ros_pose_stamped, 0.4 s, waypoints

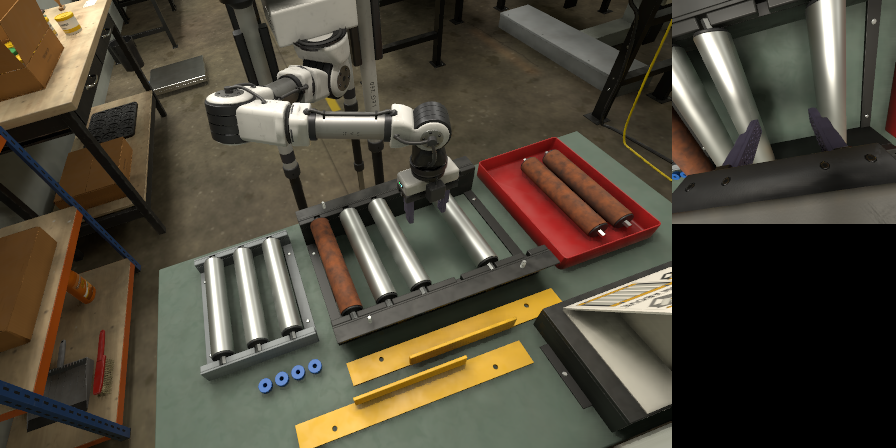R 654 87 146, 0 1 -100, -1 100 1, 64. Base. Camera 1137 -170 768, -65 8 -76, 28 95 -15
pose: {position: {x: 0.6543, y: 0.0870, z: 0.1464}, orientation: {x: 0.005, y: -1.000, z: -0.004, w: 0.001}}
gripper: {position: 0.0644}
base: {forward: 0.0000, left: 0.0000, turn_left: 0.000}

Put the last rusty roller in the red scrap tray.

pose: {position: {x: 0.6598, y: -0.0808, z: 0.1468}, orientation: {x: 0.005, y: -1.000, z: -0.004, w: 0.002}}
